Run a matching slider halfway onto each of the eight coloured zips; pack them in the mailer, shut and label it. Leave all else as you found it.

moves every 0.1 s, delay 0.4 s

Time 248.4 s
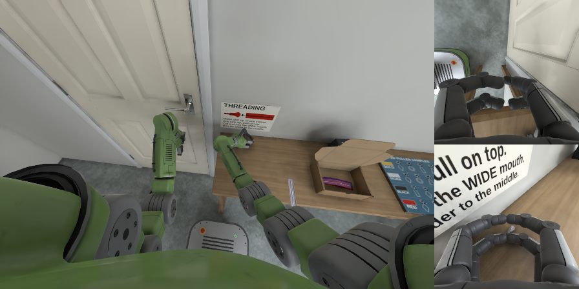C557 R548682382570550551559500419000t518494632i518507632m482506631r482493631e533632280 L448668359499598521508480598000t500500646i518489608m482489609r482512609e451631273

R496501469
R498503479t500502498
R499505490i500496497
R500507497r500502498
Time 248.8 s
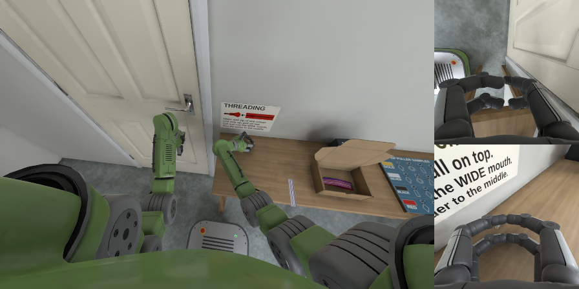C557 R547680371570550551559500419000t518494631i518506631m482505631r482492631e536638268 L448668359499598521508480598000t500500646i518489608m482489609r482512609e451631273

hold
Rt500502498i500497498m500498498
Rt500498499i500501499m500501499r500499499
Rt500492500i500508500m500508500r500494500
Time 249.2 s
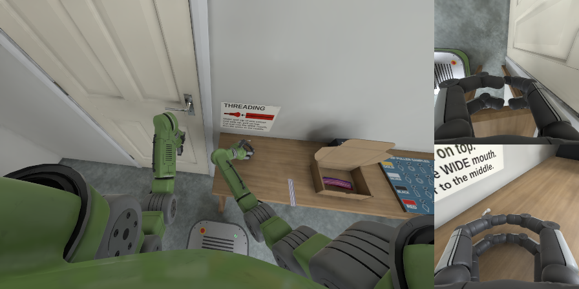C557 R546682364570550551559500419000t518494631i518506631m482505631r482492631e537639264 L448668359499598521508480598000t500500646i518489608m482489609r482512609e451631273

Rt500488501i500512500m500512501r500491501
Rt500490500m500512501r500491501
Rt500495500m500510501r500493501
R501501499i500502500m500507501r500495501
Rm500505501r500496501
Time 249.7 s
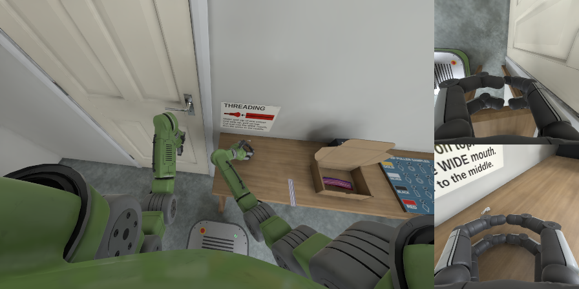C557 R546683364570550551559500419005t518489630i518510630m482508629r482490629e537639264 L448668359499598521508480598000t500500646i518489608m482489609r482512609e451631273

R500500498t500501500m500504502
R497497496r500497502
R494494494499500502500t500501500i500499500m500502502
R496494496495500507500m500499500r500501500
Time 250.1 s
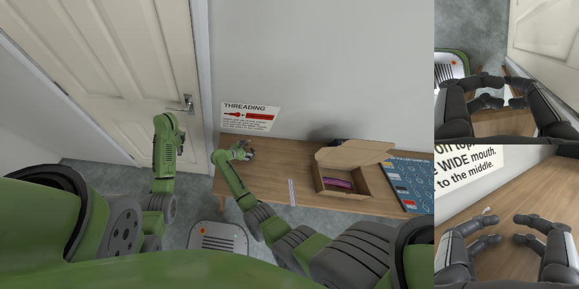C557 R546682364570550551559500419020t518482631i518518630m482518630r482483630e537639264 L448668359499598521508480598000t500500646i518489608m482489609r482512609e451631273

R500495499491500512500m500497499r500503499
R504496501489501516500m500496499
R505497502487500519500
R505496503486500520500
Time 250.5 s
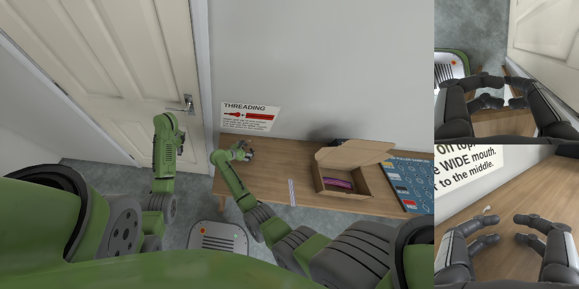C557 R544681362569553550559500419019t518483631i518518630m482521632r482480632e537639263 L448668359499598521508480598000t500500646i518489608m482489609r482512609e451631273

R506496503485500520500
R506497504485500520500
R506497504486500520500
R506497503486500520500
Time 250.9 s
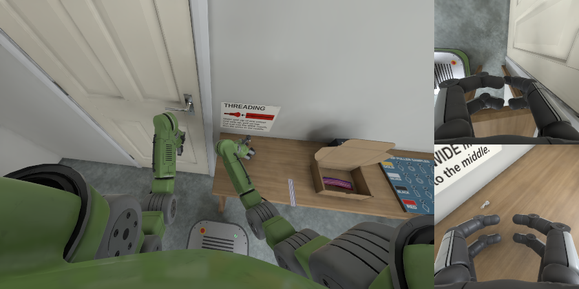C557 R545681363552576538558500419018t518483631i518517630m482517631r482483631e539636268 L448668359499598521508480598000t500500646i518489608m482489609r482512609e451631273

R506498503486500519500
R506498503488500517500
R505498502491500514500
R503498501494500509500
